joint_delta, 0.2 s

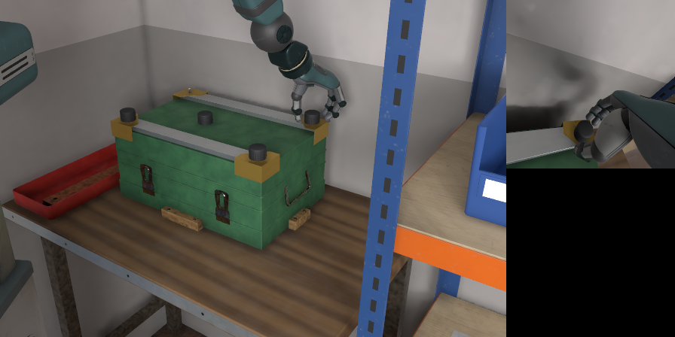R joints 50 64 86 -10 24, 506 -484 202, 24 10 -97, 36 -93 -1, 45, tips 14 17 124, 21 77 126, 4 76 125. Torso joints 794. Base. Camera -583 -465 634, 88 9 -46, 9 -100 -1

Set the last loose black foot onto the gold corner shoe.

R500500500500500499t501501500i500499500m500500500 B500500500
